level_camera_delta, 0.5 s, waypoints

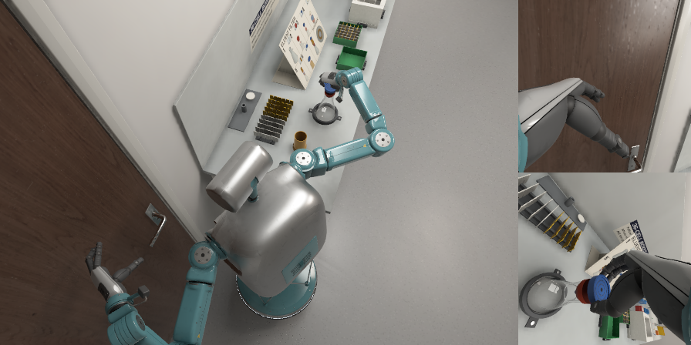R 265 1246 1054, 21 94 28, -75 -3 66, 49, tips 11 14 124, 24 77 125, 6 78 125. L -432 935 226, 3 56 83, 90 34 -26, 96, tips 15 12 123, 21 -106 124, 4 -106 125. Base. Camera 2262, -4 89 45, 100 5 0

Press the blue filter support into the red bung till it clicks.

R502496501498500499485t508550481i497474493m500476491 L501499502500500500500 B500500500
